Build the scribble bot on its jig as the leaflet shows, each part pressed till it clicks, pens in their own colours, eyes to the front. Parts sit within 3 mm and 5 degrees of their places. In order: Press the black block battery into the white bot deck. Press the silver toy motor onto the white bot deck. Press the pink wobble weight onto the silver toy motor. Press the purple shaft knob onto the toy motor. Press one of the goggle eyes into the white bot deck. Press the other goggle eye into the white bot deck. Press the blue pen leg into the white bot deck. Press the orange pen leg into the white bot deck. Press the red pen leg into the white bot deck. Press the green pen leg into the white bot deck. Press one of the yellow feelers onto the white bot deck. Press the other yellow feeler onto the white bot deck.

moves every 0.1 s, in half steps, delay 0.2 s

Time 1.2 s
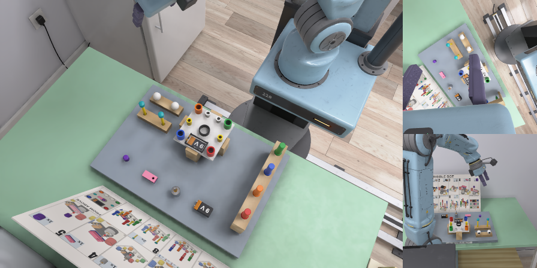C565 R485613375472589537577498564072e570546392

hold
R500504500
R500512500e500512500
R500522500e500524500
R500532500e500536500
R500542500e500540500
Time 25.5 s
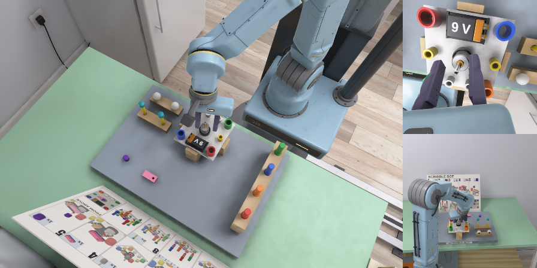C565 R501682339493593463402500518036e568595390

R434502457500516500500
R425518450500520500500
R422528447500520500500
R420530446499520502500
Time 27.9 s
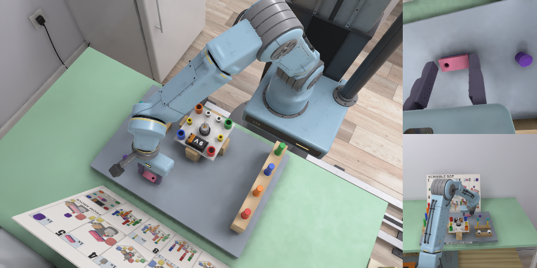C565 R462703312481593468414500550047e535612358

hold
R500500500500500500460
R500500500500500500460
R500500500500500500460
R500500500500500500460
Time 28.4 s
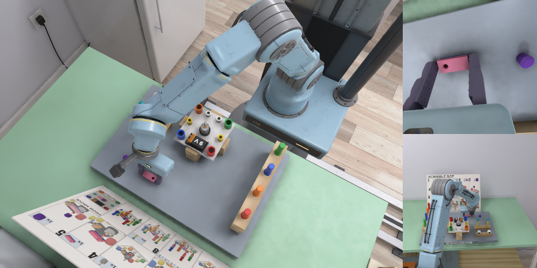C565 R462704312481593468414500550044e534612358

hold
hold
R500496500
R502480501
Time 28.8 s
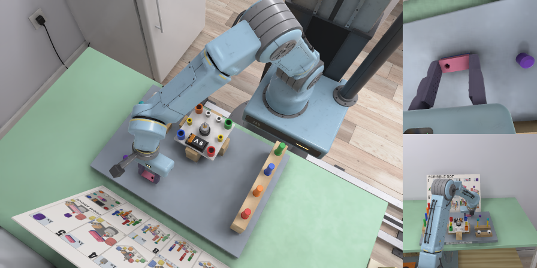C565 R462704312481593468414500550039e534612358

R503460503
R510438509
R522422517
R540422533
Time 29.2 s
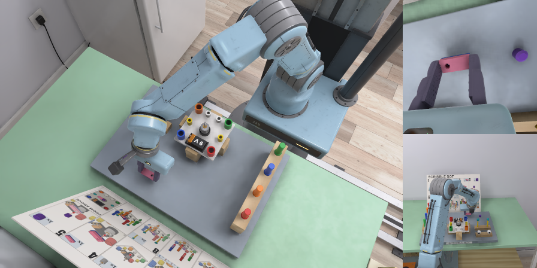C565 R463698313481593468414500550039e537611359

R557434547
R568448557
R574460560
R575466563
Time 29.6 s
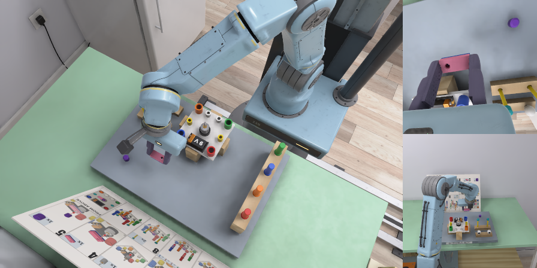C565 R473683321480592467413499550039e548603368

R575468563
R572470560
R565476555
R548490540
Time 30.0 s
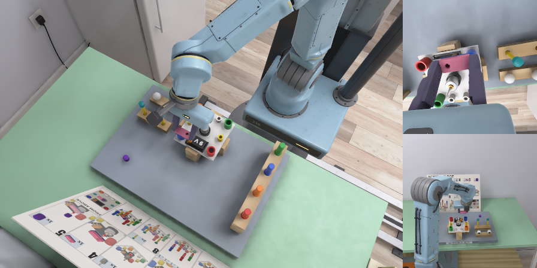C565 R489675335480592467413499550039e564596384

R530504524
R514508510
hold
hold
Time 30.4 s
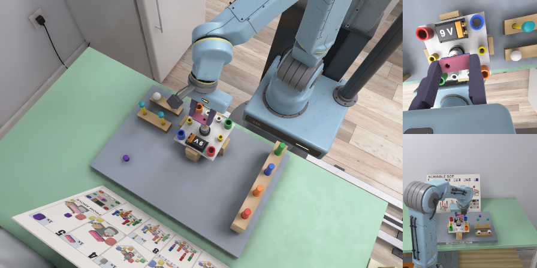C565 R498673342480593468413499550039e573594395

R500500500498500499500
hold
hold
R500508500500502500500
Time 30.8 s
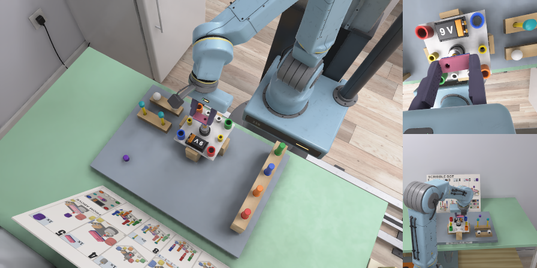C565 R498673342481593467414500550039e574594396

R502516501500504500500
R502520501
R500522500
R500524500
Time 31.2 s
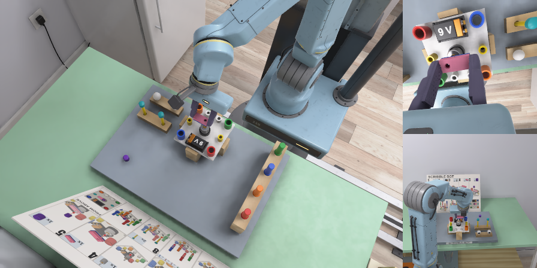C565 R498676343480592467414500552039e573594395

R500524500
R500520500
R500518500
R500516500
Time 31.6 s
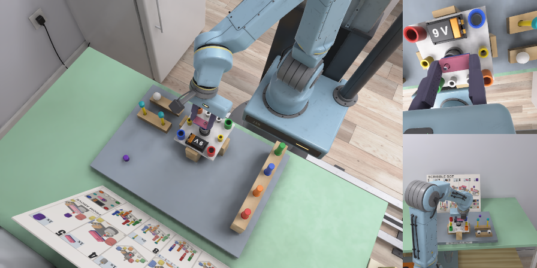C565 R498680343480592467414500552039e572594394

hold
R501508498
R501502498
R501500498502500501500
